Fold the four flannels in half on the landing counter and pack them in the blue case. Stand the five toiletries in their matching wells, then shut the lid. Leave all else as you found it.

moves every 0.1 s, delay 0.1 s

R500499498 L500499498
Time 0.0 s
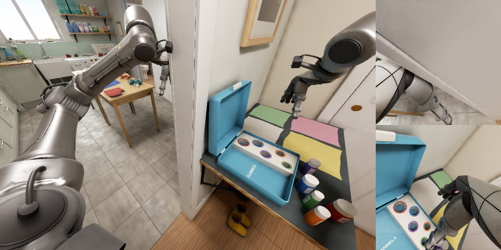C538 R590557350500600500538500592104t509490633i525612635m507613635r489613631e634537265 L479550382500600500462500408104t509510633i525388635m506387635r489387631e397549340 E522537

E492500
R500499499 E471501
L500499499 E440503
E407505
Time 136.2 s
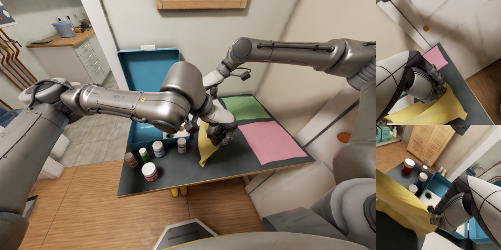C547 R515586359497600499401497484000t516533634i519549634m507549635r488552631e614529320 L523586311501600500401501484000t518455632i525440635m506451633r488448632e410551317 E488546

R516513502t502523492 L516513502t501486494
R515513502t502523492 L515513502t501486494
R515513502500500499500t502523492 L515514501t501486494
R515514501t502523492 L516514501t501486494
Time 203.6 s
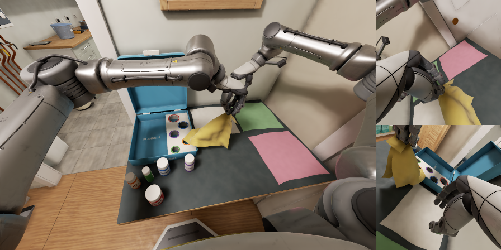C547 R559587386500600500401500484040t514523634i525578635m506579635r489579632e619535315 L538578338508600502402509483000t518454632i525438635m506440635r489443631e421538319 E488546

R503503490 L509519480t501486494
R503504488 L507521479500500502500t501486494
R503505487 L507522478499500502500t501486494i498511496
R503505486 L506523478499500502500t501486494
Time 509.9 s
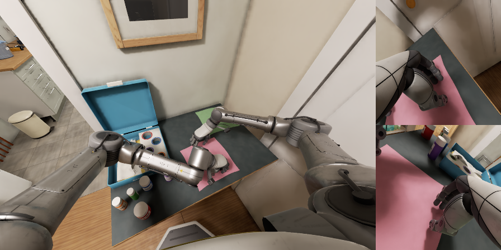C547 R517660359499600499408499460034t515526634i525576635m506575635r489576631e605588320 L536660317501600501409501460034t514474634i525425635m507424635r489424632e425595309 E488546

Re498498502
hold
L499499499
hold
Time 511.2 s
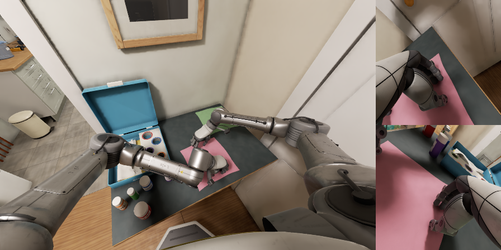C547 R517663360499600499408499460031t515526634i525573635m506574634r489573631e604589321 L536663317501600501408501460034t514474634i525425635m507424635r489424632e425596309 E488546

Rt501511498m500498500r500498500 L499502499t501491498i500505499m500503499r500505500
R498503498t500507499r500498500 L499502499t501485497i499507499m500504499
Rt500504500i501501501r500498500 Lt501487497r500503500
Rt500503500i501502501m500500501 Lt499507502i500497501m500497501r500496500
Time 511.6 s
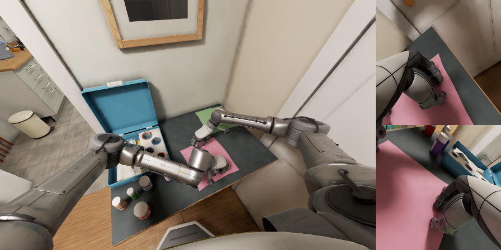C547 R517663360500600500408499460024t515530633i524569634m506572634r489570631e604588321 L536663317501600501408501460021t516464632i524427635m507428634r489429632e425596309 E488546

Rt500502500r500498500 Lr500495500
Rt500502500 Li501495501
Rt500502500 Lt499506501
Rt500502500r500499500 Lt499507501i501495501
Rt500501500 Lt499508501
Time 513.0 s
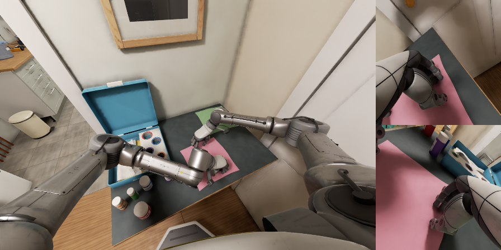C547 R517663360500600500408500460027t515528634i525571635m506571635r489567631e604588321 L536663317502600501408502460033t515472634i525422636m507424635r489424632e424597309 E488546

hold
Lt498511501i500499500
Lt498512501
Rt500505499i500499500m500499500 L498504499t499503501i500503500m500503500r500503500
R498502498t501512497i500495499m500498499 L499504500t500498501i500506500m500505500r500506500
R497502497t502519495i499491498m500496499 L500504500m500505500
R497502498t502519495i499490498m500496499 L501504500t501496500i500507500m500505500r500506500
R498502498t500512496m500496499r500499500 L502504501t501494500i499507500m500505500r500506500
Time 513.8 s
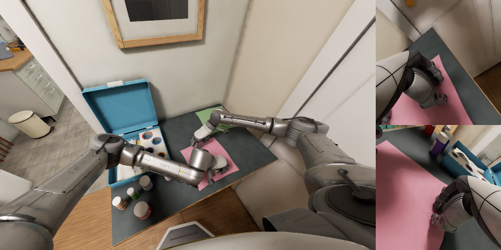C547 R516663359500600500408500460008t518542630i524566634m506568634r489567631e604589321 L537663317502600500409502460028t515472635i525427636m507429635r489430632e425597309 E488546

R498501498t499506498i499494498m500497499r500498500 L503504502501500499500i499507500m500505500r500506500
Rt497486506i501505502m500502502 L503504502t501497499i500508499m500505500r500506500
Rt498488506i501502502m500500502r500495500 L501505501i500508499m500505500r500506500
Rt498493504m500499502 L500505501i500506500m500505500r500506500
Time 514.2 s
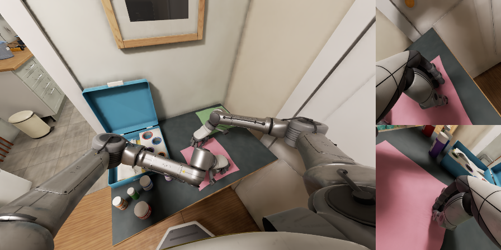C547 R516663359500600500408500460005t517543632i524562633m506565634r489565631e604589321 L538662318502600501409502460024t514477635i525436636m507436636r489438632e427597309 E488546

Rt500499502i501500502m500498502r500495500 Li500505500m500506500r500506500
R500500500t500500501i501499501m500497501r500495500 L499500500500500500500i500506500m500506500r500506499
R500500500t500502501i500497501m500496500r500495500 L499500499t501494499i500507499m500506499r500506499
Rt500503501i500496500m500495500r500495500 L500500499i500502499m500506500
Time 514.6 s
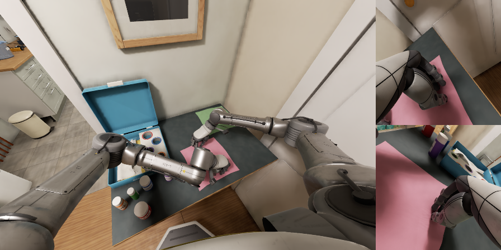C547 R515663359500600500408500460005t517542634i525562635m506563636r489558631e603589321 L538662318501600500409501460013t515472634i525442636m507443636r489445631e427596309 E488546

Rt501504500i500494500m500499500r500495500 Lm500505500
Rt501505500i500493499r500495500 Lt501494500i499504499m500500499
Rt501506500i499498499 Lt501489498i499507498m500500498
Rt500504499i499495498m500498499r500500499 Lt502482496i498512497m499502498
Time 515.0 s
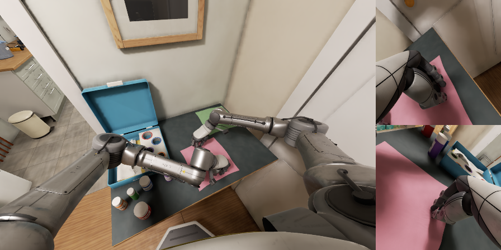C547 R515662359500600500408500460000t518546635i526559636m506562636r489552631e604589321 L538662318502600501409502460006t516468634i525445635m507447635r489448631e427597309 E488546

Rt501511495i498490496m500494498r500501500 Lt502480494i497512496m499505498
Rt502518491i497486495m500492497r500500501 Lt501485495m500505498
Rt502520491i497486495r500499500 Lt501486495i497511495m500505499
Rt502519492r500499500 Lt501485495i498508496m500501499r500496500
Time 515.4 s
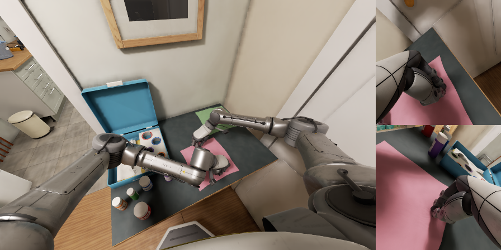C547 R515663359500600500408500460000t518549634i525557636m506556634r489552632e603589321 L538663318502600501409502460000t517459632i524450634m506450633r489448631e427597309 E488546

Rt502519492 Lt501485495i498507496
R499499499t502519492 Lt501485495
Rt502519492 Lt501486495
Rt502519492 Lt502488495i498509496
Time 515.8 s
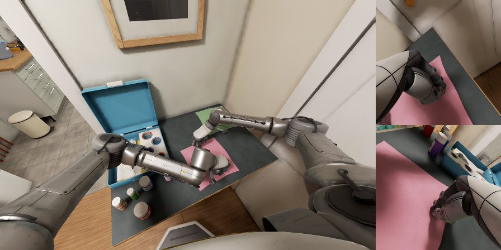C547 R515663359500600500408500460000t518549634i526557636m507556634r489551632e603589321 L538663317502600501409502460000t518456632i524447635m506449633r489444631e427597309 E488546

Rt502519492 Li498509496
Rt502519492
Rt502519492 Lt502491495i498507496m500502499
Rt502519491 Lt500499499i499502499m500499500
R500498499t502519491i496486494 L499497499t499506501i500498501m500498501
R500495498t502519492 L499495499t499506501i501498501
R499492498t502519492 L499492499t499508502i501497501m500497502
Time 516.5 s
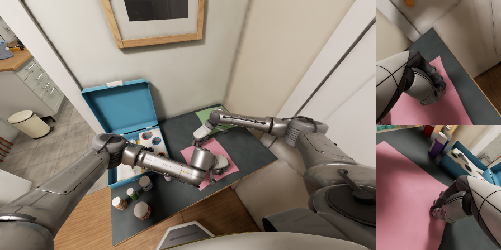C547 R515662359500600500408500460000t518550634i526557636m507556634r489551632e603588321 L538662317502600501409502460000t517458632i525446635m506448634r489444631e426596309 E488546

R499489499t502519492 L500490498t500502502m500498501
R499487499t502519492 L500488498i500499500
R499486499t501515493i497488495m500498499r500504500 L499486499t500497500
R499487499t501506496i498493497m500500501 L499487499t501496500i500501500
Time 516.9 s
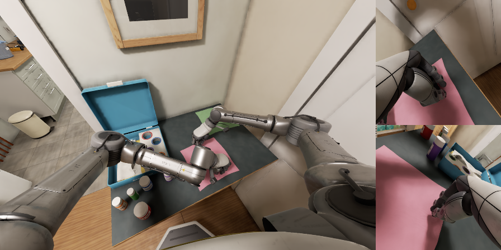C547 R515658359500600500408500460000t518550634i526557636m507556634r489551632e604586321 L538658317502600501409502459003t516463634i525444636m506445635r489444631e426594310 E488546

R500489499t500499499i499497499m500502501 L499489499t501496500
R500493499t500500499 L500493499t501496500
Lt501496500i499501499
Lt501496500
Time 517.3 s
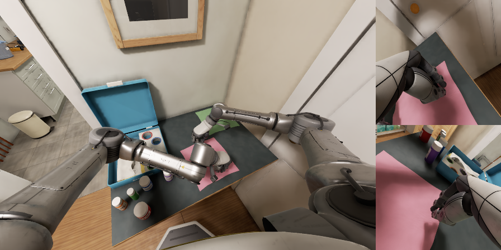C547 R515654359500600500408500460000t518546634i526557636m507557635r489555632e605584321 L538654318502600501409502460000t517459634i526444636m506445635r489444631e426591311 E488546

Li500501500
Lt500497499i499503499m500501499
R498499498t500498500i500502500m500504501r500504500 Lt499502499i500499500m500497500r500496501
R498500497t497485501i502515501m500515501r500514501 L500500499t498514500i502485501m501484501r500488501
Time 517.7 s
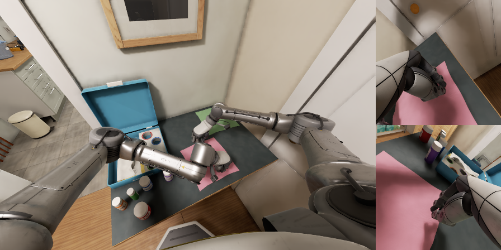C547 R515654359500600500408500460000t518546633i525556636m507558635r489555632e605584321 L538654318502600501409502460000t517456634i525445636m506445635r489444631e426591311 E488546

R497501497t496473500i502523501m500519500r500525501 L501502499t496524501i502473502m500478501r500477501
R496502497t496474500i500525500m500520500r500518500 L501503500t496523500i500479499m500477500r500482500
R496503497500500501500i498516499m500513500r500511499 L501504500i498486499m500484500r500488499
R497505497i498507499r500508499 L501505500r500491499
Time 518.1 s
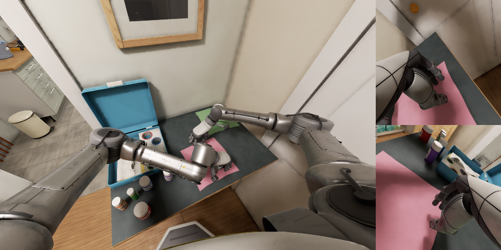C547 R514655358500600500408500460040t514522634i527578637m507578635r489577632e605585321 L539655318502600501409502460038t514477635i526422637m507424636r489424632e427592311 E488546

R498505497t500499500 L500505500m500497500
R498505498 L500505499
R498506498i500499500 L500506499
R499507498 L499507499
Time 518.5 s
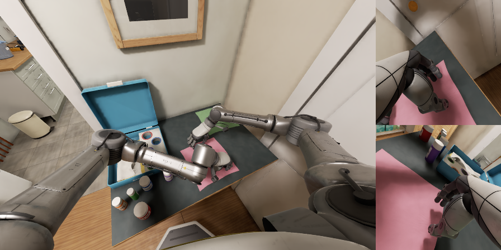C547 R513657358499600500408499460052t513516634i525585636m507584635r489585632e604587321 L539657318502600501409502460051t513483634i525416636m507415636r488415631e427594310 E488546

R499506499 L499506499
R499505499 L499505499
R500504499 L499504499
R500503499 L500503498
